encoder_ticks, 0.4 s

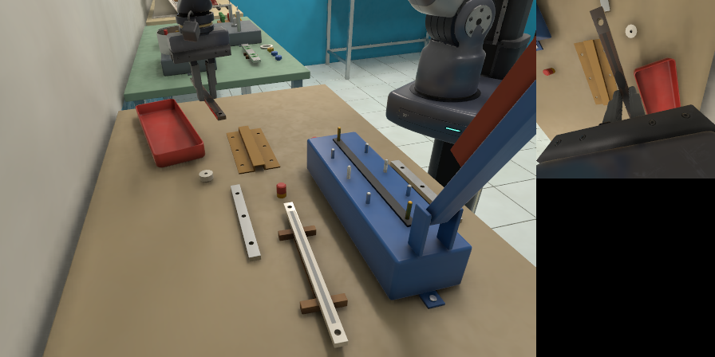R joints 25 53 50 0 77 -94, 597 -251 144, 0 1 -100, 93 -36 0, 15. Torso joints 496. Base. Camera 983 391 399, -54 -65 -54, -74 67 -5
2335,2651,2620,2053,2924,973,15,496,0,0,2048

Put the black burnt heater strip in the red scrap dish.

2414,2787,2369,2048,3038,868,0,496,0,0,2048
